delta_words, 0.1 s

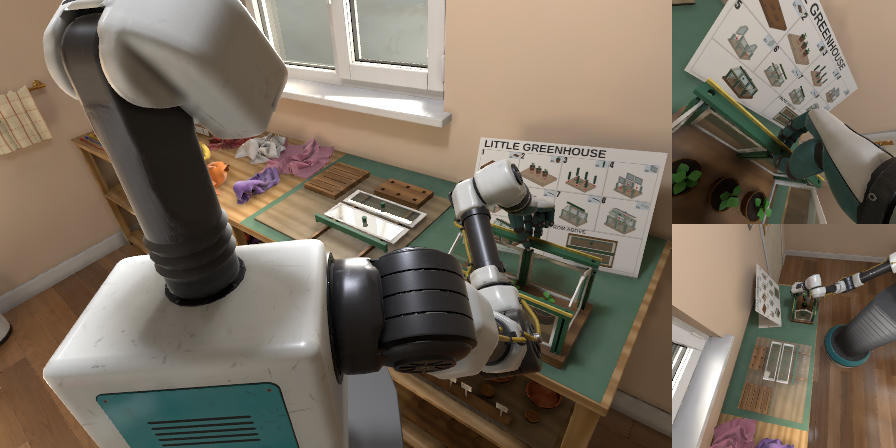R 358 632 753, 19 96 -19, 69 1 73, 13, tips 15 33 124, 24 61 125, 6 62 125, -10 43 56, -22 42 51. Base. Camera 1555, -7 58 81, 99 13 0

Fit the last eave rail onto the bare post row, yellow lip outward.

R right 1 down 5 close 13t502516494i498490497m500493497r500500500l500500500 B500500500
